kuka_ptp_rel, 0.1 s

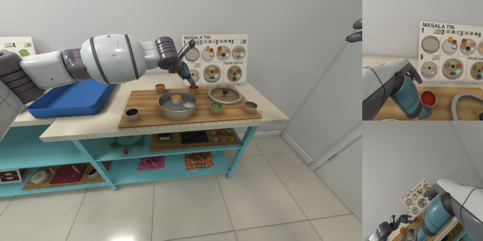R joints 67 65 9 137 -101 62 -83, 593 -226 1213, 29 90 -32, 95 -29 5, 119, tips 21 -14 152, 30 130 154, 6 130 155. L joints 128 48 -90 101 51 -62 110, 914 157 952, 33 -48 -81, -82 -57 0, 46, tips 21 -13 153, 21 -103 155, 9 -54 93. Torso joints 287. Camera 257 23 1244, 73 20 -65, 27 -96 0

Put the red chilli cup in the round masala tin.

R: PTP_REL {A1 0.07, A2 0.03, A3 -0.02, A4 0.07, A5 -0.01, A6 0.02, A7 0.09}
L: PTP_REL {A1 -0.86, A2 -0.65, A3 0.00, A4 -0.41, A5 -1.06, A6 0.11, A7 0.79}
L: GRIP(45.4)
